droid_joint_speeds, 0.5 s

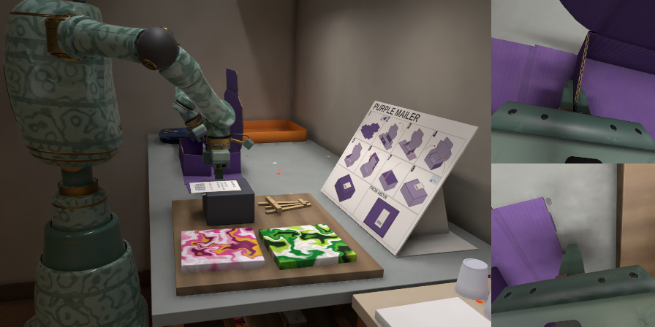R joints 93 49 -127 98 -114 61 -142, 433 -300 838, 0 0 -100, -2 -100 0, 0. L joints 89 26 -128 106 -163 69 -90, 469 135 838, 48 1 -88, 0 -100 -1, 3. Torso joints 372. Base. Camera 265 -1495 1237, 19 95 -26, 98 -20 1

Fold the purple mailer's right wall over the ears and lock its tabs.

[-0.04, -0.03, 0.00, -0.05, 0.01, -0.04, -0.04, 1.00, 0.00, 0.00, 0.00, 0.00, 0.01, 0.00, 0.00, 1.00, 0.000, 0.000, 0.000, 0.000]
